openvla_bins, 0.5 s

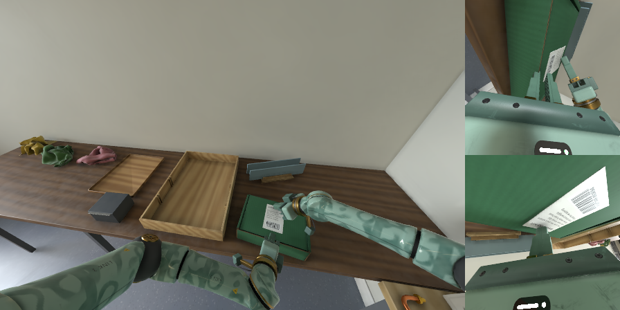R 190 220 666, -41 29 86, -78 38 -50, 0. L 142 305 563, 37 -11 92, 19 -96 -19, 12. Base. Head 8 37. Camera 670, 0 -80 -60

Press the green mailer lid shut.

128 128 128 128 128 128 0 128 127 127 129 128 128 21 128 128 128 128 128
